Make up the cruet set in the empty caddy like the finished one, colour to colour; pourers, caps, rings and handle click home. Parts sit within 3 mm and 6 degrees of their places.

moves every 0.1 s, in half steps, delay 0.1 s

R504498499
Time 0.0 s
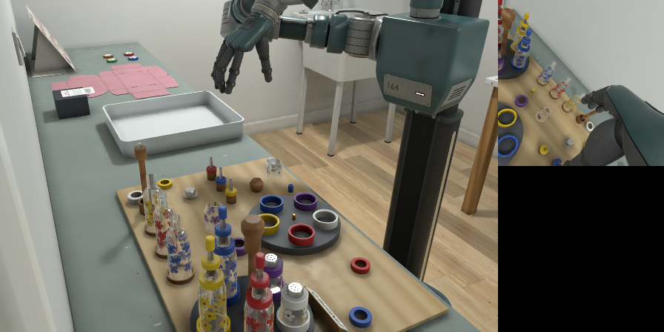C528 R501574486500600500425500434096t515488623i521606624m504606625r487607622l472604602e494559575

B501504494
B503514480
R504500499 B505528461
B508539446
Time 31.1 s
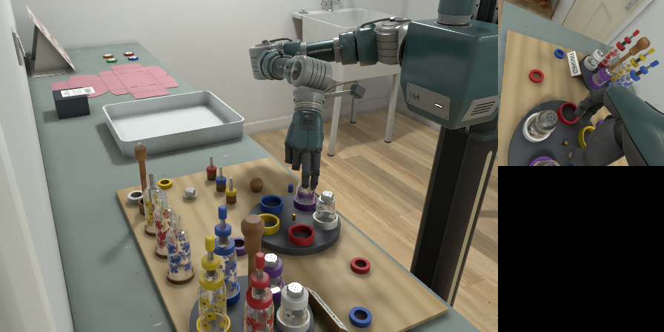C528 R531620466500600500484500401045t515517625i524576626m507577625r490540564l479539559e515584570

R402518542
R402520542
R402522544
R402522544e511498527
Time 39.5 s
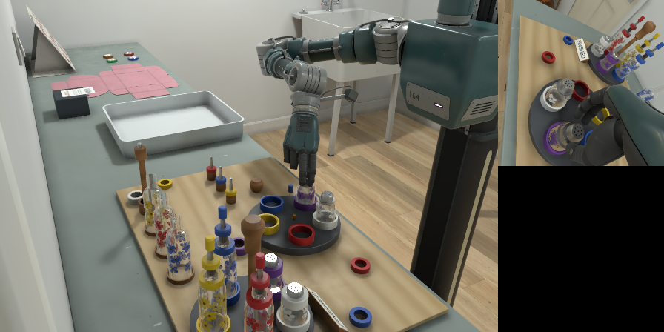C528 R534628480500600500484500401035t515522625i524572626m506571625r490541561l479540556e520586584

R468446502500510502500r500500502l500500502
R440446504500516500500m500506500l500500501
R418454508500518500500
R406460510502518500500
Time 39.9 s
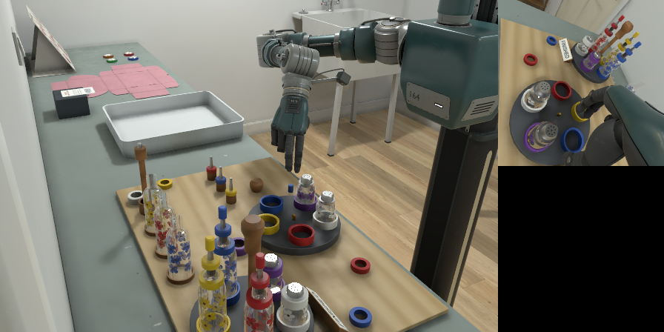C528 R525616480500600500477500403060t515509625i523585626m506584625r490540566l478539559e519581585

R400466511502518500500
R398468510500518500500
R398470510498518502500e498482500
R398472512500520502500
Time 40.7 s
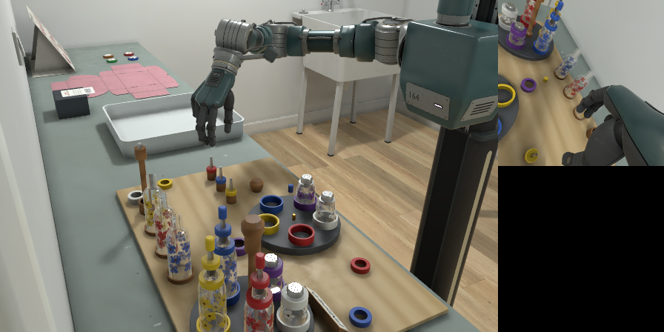C528 R481603485500600500451500413061t515509625i523585626m506585625r490540566l478539559e518574584

R398472512500520502500
R398472512500520502500e485480460
R398474512500518502500e487480458
R398482510500518502500e485480448
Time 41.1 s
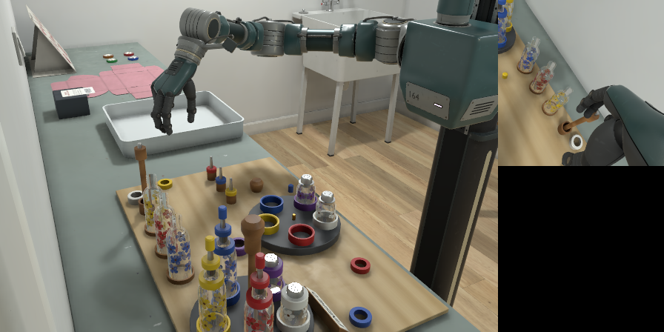C528 R459598488501600500440501420061t515509625i523585626m506585625r490540566l478539559e515571576

R400500511500520502500
R408524510500520502500
R426558509500518502500
R448586505501518504500
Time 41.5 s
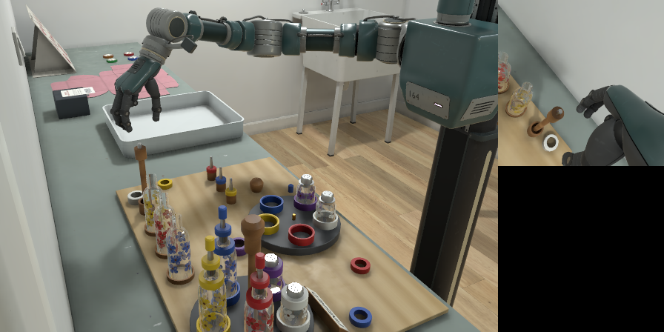C528 R440598490501600500430501428061t515509625i523585626m506585625r490540566l478539559e512569565

R470602503501518504500
R484606501500518502500
R494608499500520502500
R500600498500518502500e505540491
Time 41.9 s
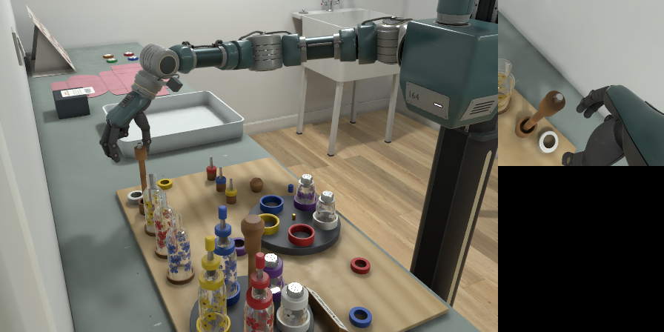C528 R431621491501600500420501440061t515509625i523585626m506585625r490540566l478539559e512577560

R504586499500516502500e505532493
R504566501500512500500
R504550499500506500500
R504532499
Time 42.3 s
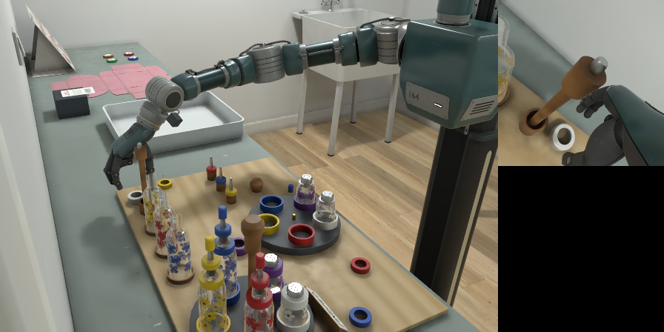C528 R431639491501600500414501448061t515509625i523585626m506585625r490540566l478539559e513584559

hold
R504500499
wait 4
R504496499
hold
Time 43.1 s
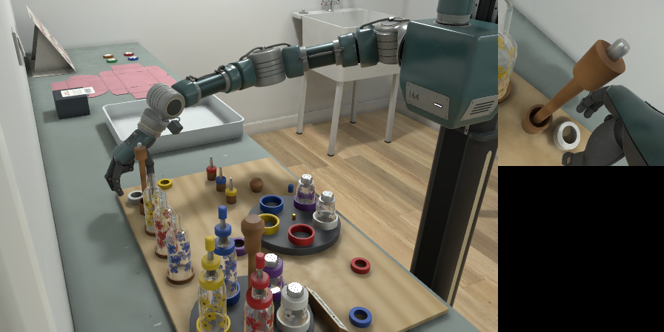C528 R431642491500600500414500448061t515509625i523585626m506585625r490540566l478539559e514586559

hold
hold
R506516499t500505500i500496500m500495500
R506532501
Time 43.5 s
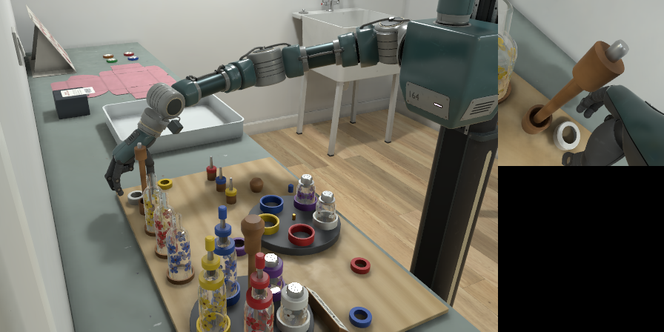C528 R431642491500600500414500448061t515509625i523585626m506585625r490540566l478539559e514586559

R506536501t500505500m500495500
R504524499t500504500i500496500m500495500
R504512499t500504500i500495500m500495500
Rm500495500
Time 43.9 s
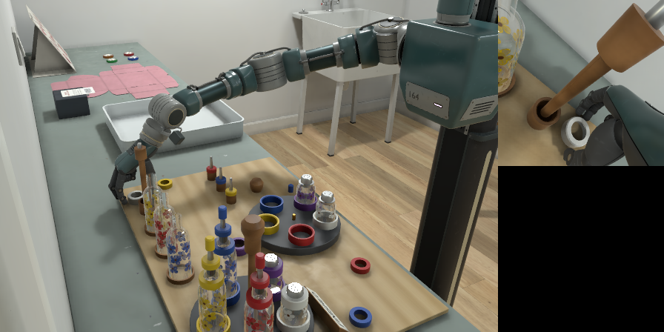C528 R431649491500600500414500448049t515515625i523580626m506578626r490540566l478539559e514589558

Rt500504500i500495500m500495500
Rt500504500i500494500m500495500
Rt500504500i500494500m500495500
Rt500500499i500494500m500499500
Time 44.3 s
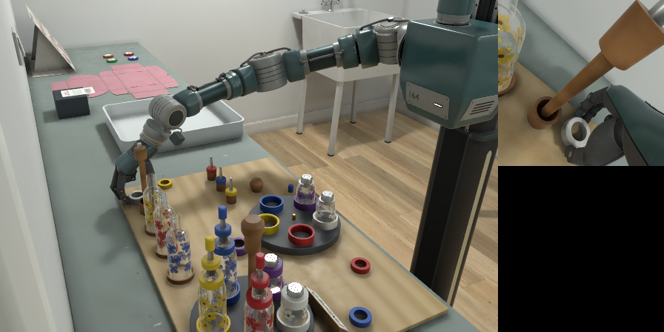C528 R431649491500600500414500448040t515518625i523573626m506573626r490540566l478539559e514590558

Rt500502499i500498499m500499499
Rt501514498i500495499m500494498r500500499l500500499
R504494499t502525494i499491497m500489496r500500497l501500497
R504476499t502527493i499488497m500488496
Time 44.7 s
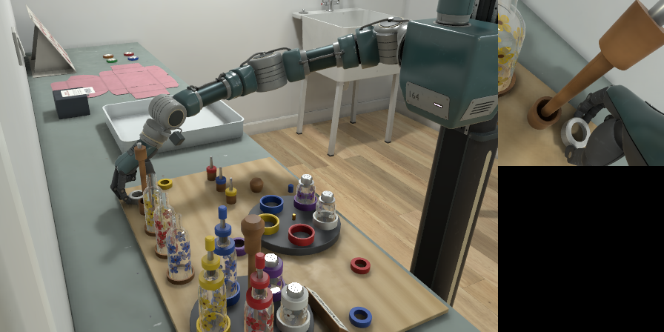C528 R431649491500600500414500448038t515519624i524572625m506571625r490540565l478539559e514590558

R502454500500498500500t502526493i499487497m500487496r500500497
R502432500i498486497r500500497l501500498
R504416499500498500500m499486495l500500498
R504400497500496500500t502526493r500500497l500500498e493456507
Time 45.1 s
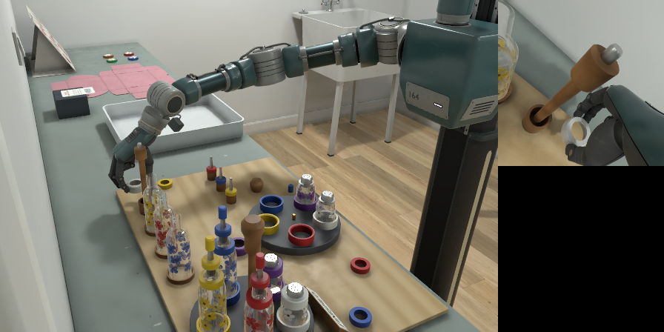C528 R431638491500600500415500448036t515520624i524571625m506571625r490540561l479539556e514586560

R502392500t502527492r500500497l500500498e492448503
R502388500500496500500t502528492i499486496l500501498e491446497
R506388497i499485496m500486495r500501498l500501498
R519390495500498500500t502528492l500501498
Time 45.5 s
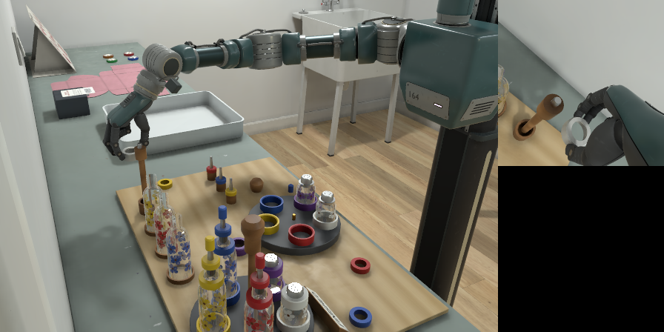C528 R431615491500600500416500445036t515520624i524571625m505571625r491540558l479540553e512576561

R539398489500496500500
R566422482r499501499l500501499
R589450476500496500500
R603478472
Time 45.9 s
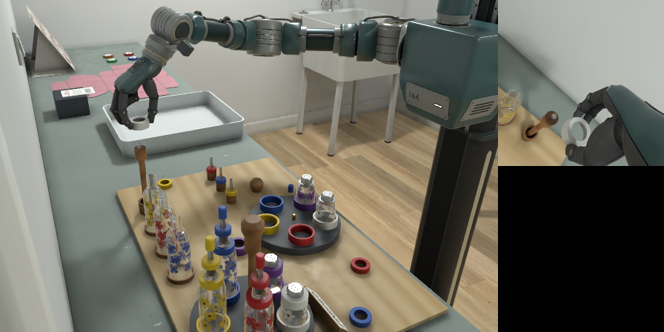C528 R441597488500600500418500443036t515520624i524571625m505571625r490541557l478541551e512568564

R609496471502496498500r500501499
R610514469502496498500e507504527
R608520469
R609524471500496498500
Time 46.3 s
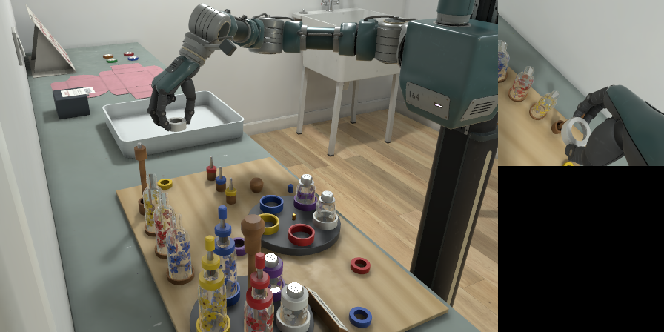C528 R463597482499600501419500441036t515520624i524571625m505571625r490542556l478541551e514568572

R609526471500496498500
R609528471500496498500
R608526469500496500500
R606524469500496500500e497510484
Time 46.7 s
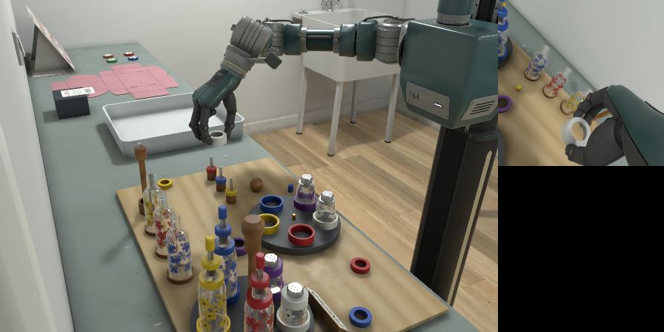C528 R486602476500600500420500439036t515520624i524571625m505571625r490542556l478541551e514571573

R607526471e495506481
R607526471500496498500
R609526471
R607522471502496500500
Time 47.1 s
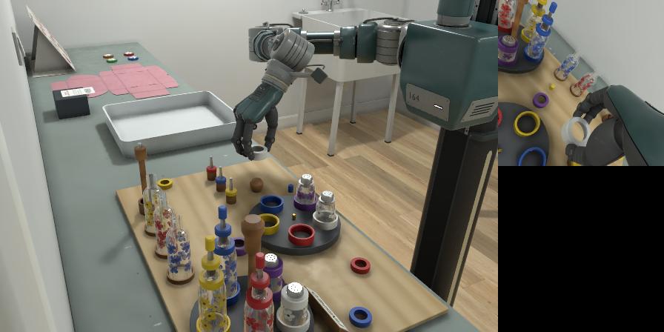C528 R508608470500600500422500437035t515520624i525571625m505571625r490542556l478541551e513573569

R607526471502496500500
R607528471500496500500
R603532472e497518436
R587534477500496498500
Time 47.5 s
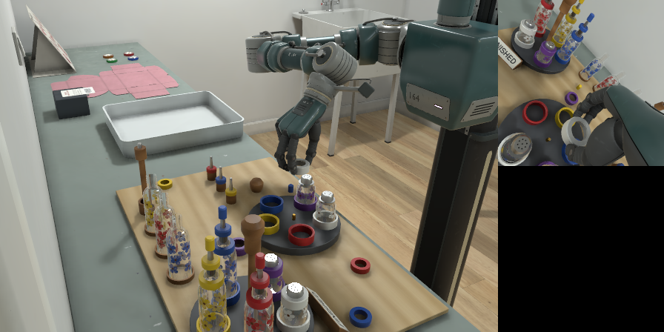C528 R531614465500600500424500436035t515520624i525571625m505571625r490542556l478541551e512576556

R570534482
R547536488
R525532494
R511518496
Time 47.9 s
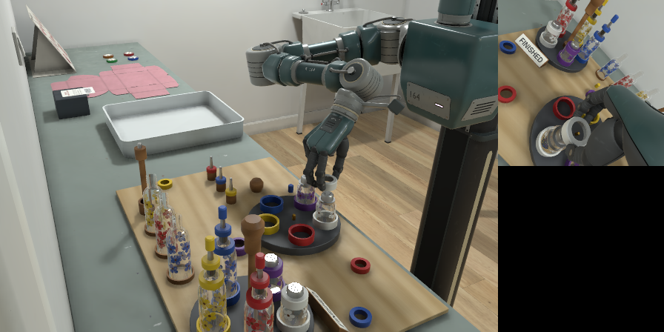C528 R543621461500600500424500435035t515520624i525571625m505571625r490542556l478541551e512581545

hold
hold
R502500500i497485496m501486496r500501499
hold
R502504500
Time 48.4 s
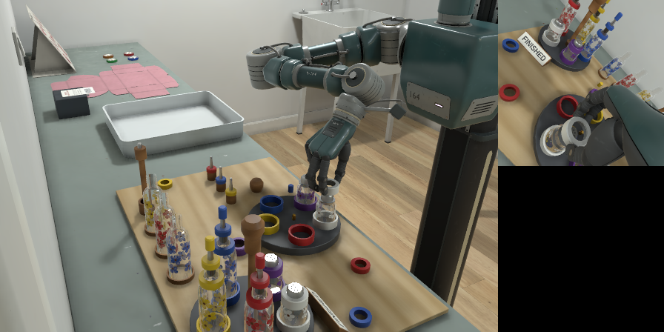C528 R544623461500600500424500435035t515520624i525571625m505571625r490542556l478541551e513583544

R500508498
R500512498
R502512498
R504512499
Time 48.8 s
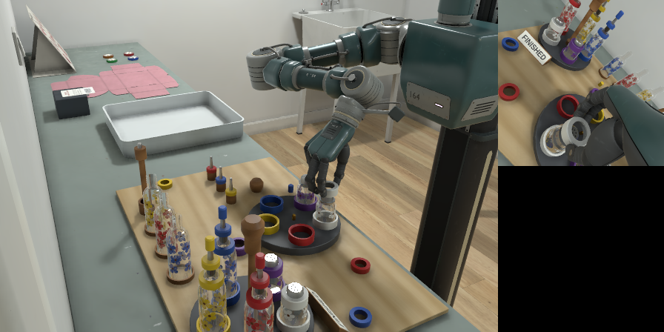C528 R544624461500600500424500434036t515520624i524571625m506571625r490543556l478541551e513584545

R504510499
R502510500
R502512500500500502500
R504512499
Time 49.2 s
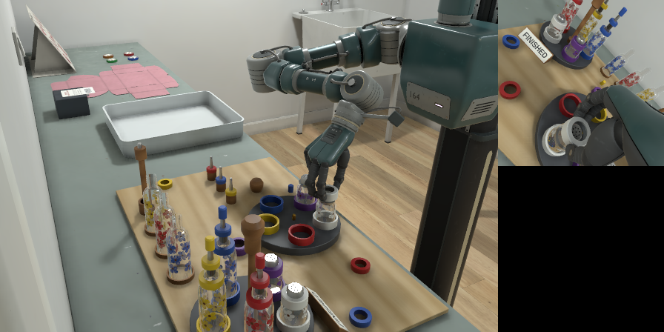C528 R544627461500600500424500435036t515520624i524571625m506571625r490543556l478541551e513585545

R504510499
R502510500
R502512500
R502512500e500500502
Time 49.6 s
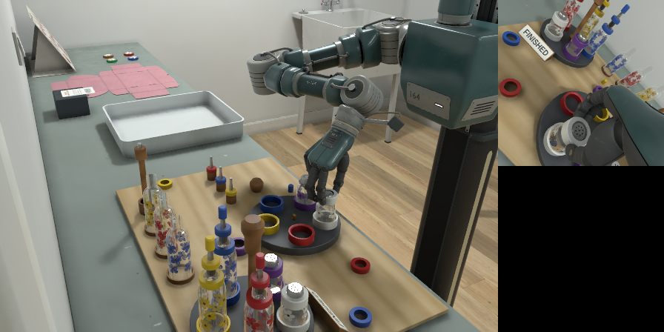C528 R544629461500600500424500435036t515520624i524571625m506571625r490543556l478541551e514587545

R504512499
R502510498
R502510500
R502500500
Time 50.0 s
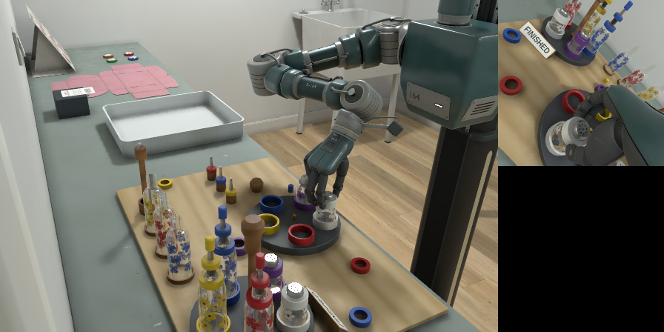C528 R544631461500600500424500434035t515520624i524571625m506571625r490543556l478541551e514587545

hold
hold
R504500499
hold
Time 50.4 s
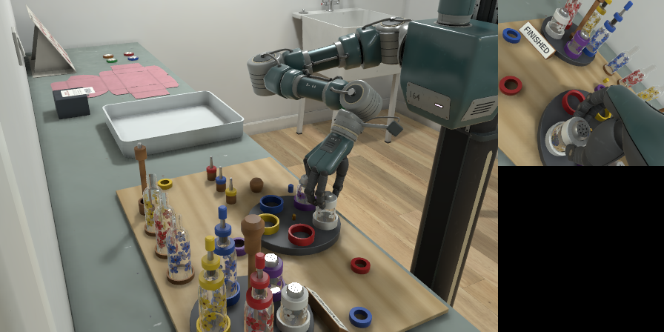C528 R544631461500600500424500434035t515520624i524571625m506571625r490543556l478541551e514587545

hold
R502506500t504534489i497482495m500483494
R502512500t506547479i496475491m500477489
R502514500t506549477i496474490m500476489
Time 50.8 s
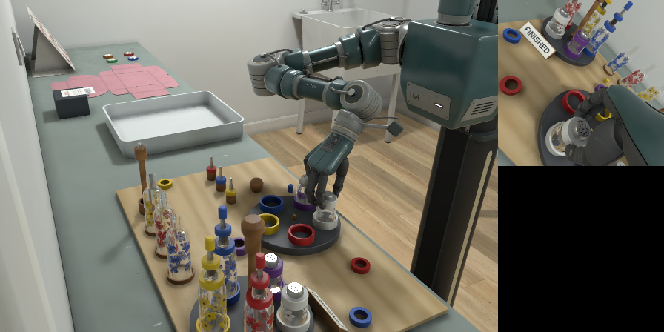C528 R544631461500600500424499434035t515520624i524570625m506570625r490543556l478541551e514587545

R504518499i497474491
R504522501m499477490
R504528501
R504536501i496476492
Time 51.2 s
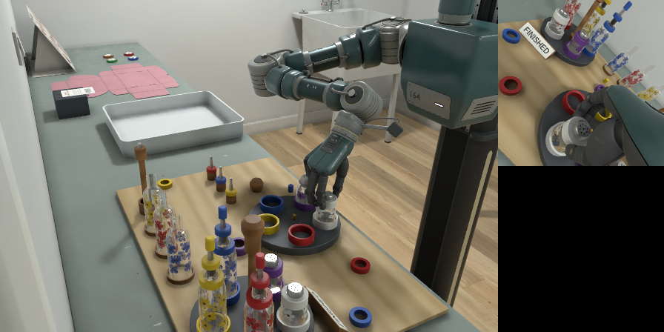C528 R544632461499600499424498435035t515520624i525570625m507570624r490543556l478541551e514588545

R504540501
hold
R504538501
R504536501
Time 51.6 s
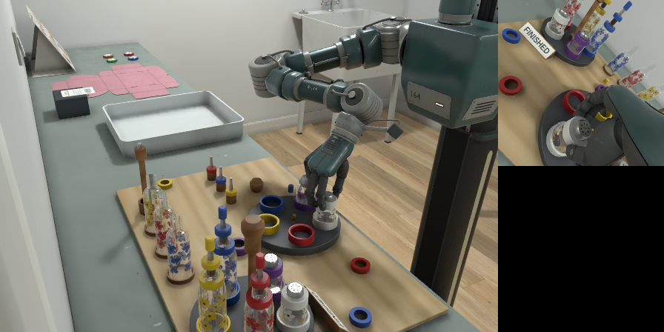C528 R544633460498600498424497435034t515520624i525569625m506570624r490543556l478541551e514589546

hold
Rt504539486i497482495m500482494
R502524502t501514498i499494499m500494499
R502514502t500499500i500501500m500500501
R502506502t500499500i500501500m500501500
R504500501t500499500i500502500m500502500
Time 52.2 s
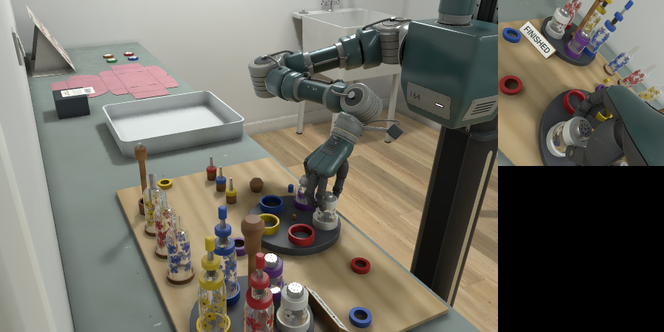C528 R544633460499600499424498435036t514519624i525569625m506570624r490543556l478541551e514589545

R504496501t500499500i500502500m500502500
Rt500495499i500506500m500506500r500499501l500499501
Rt501494500i499509501m500510501r500499502l500499504
Rt501496500r500498506l500499503
